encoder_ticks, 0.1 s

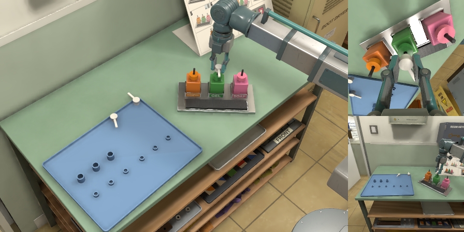R joints -11 96 91 91 3 -98 -100, 665 133 141, -5 4 -100, -93 -37 3, 24. Torso joints 612. Base. Camera -8 992 1184, 46 -44 -77, -68 -73 1
1921,3140,91,91,2082,930,912,24,612,0,0,2048

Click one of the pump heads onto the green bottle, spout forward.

1921,3136,91,91,2082,933,912,14,612,0,0,2048
